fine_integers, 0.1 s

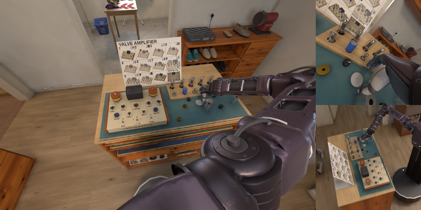R 350 -531 73, 0 0 -100, 77 -64 0, 56, tips 12 5 104, 20 74 105, 5 73 105, -8 34 55, -18 33 50. Base. Head -35 53. Camera 111 -46 614, 50 -34 -79, -57 -82 0
35023,-53067,7348,28436,13318,-23,5572,1241,507,10437,1961,7358,10501,545,7321,10497,-841,3387,5527,-1803,3260,5009,0,0,0,-6030,9173

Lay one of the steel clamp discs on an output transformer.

35153,-53023,5441,28434,13326,-30,5523,1305,539,10392,1967,7389,10473,542,7340,10500,-843,3390,5532,-1784,3260,5019,-2,11,3,-6026,9172
